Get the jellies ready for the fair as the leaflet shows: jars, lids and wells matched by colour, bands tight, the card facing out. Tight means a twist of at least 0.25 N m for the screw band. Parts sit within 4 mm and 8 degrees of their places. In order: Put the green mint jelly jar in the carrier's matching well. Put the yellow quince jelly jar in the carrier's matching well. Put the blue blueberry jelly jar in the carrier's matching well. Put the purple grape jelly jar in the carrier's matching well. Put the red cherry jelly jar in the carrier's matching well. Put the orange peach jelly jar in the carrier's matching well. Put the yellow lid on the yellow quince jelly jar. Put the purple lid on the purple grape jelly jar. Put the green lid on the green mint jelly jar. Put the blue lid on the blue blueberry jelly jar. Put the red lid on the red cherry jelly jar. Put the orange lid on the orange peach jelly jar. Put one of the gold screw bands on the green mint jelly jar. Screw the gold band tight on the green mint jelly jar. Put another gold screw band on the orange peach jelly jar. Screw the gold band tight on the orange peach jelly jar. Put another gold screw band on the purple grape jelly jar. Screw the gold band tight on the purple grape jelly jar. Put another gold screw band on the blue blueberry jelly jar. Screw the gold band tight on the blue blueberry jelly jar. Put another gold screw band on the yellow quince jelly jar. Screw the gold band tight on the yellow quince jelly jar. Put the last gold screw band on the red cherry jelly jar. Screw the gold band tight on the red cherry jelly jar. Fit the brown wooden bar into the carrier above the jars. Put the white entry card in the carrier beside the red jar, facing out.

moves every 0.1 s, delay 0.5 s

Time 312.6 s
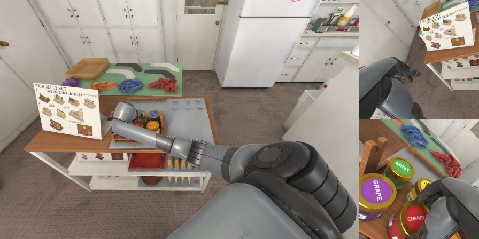C547 R438643376499600500505500600063t516508624i527587625m506587624r487540560e519609309 L362562242500600501558501419096t517513622i529394623m506393625r482393621e395580163 E465546

Rt503521498i499489500r500501499
R502505499500500499500t502522498r500501499
R501505499t502523497i499488499m500488498
Rr500501500
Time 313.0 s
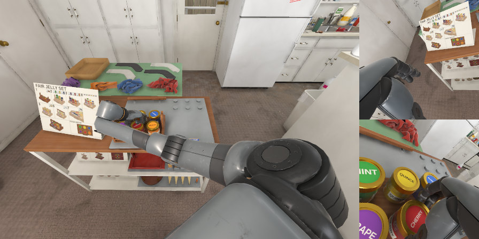C547 R438643376500600500565500576063t516508624i527587625m506587624r487541558e499598306 L362562242500600501558501419096t517513622i529394623m506393625r482393621e395580163 E465546

R500501500t501512500i500494500m500494500
R501501500499499500500t500500501i500500501m500500501r500499500
R501501500499497499500t500499500i500501500m500501500r500499500
R501500499500493499500t500499500i500501500m500501500
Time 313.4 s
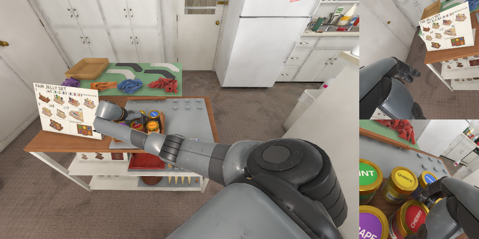C547 R438643375499600501566500575063t517508624i527587625m506587625r486542556e497596305 L362562242500600501558501419096t517513622i529394623m506393625r482393621e395580163 E465546

R501499500500483500500t500499500i500502500m500502500
R501499501500468500500t500498500i500502500m500502500
R501499501500458500500e548522512
R501500500499455501500t500498500r500499503e553515518
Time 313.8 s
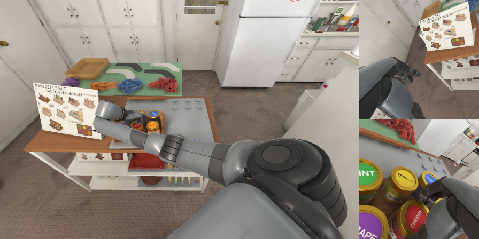C547 R438643375499600500565500576065t517506624i527588625m506588625r486542556e497596305 L362562242500600501558501419096t517513622i529394623m506393625r482393621e395580163 E465546

R501501499499454501500i500499500r500499505
R500501500499455501500i500499500r500498506
R500500500499455500500r500499506e537499512
R500499501500454501500
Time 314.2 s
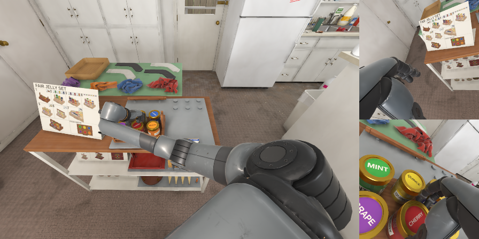C547 R438643375501600500535500594069t517505624i528590625m506590625r487542556e505603305 L362562242500600501558501419096t517513622i529394623m506393625r482393621e395580163 E465546

R500500501499454501500
R501500501499455501500
R500498501499465502500
R500498501499483501500
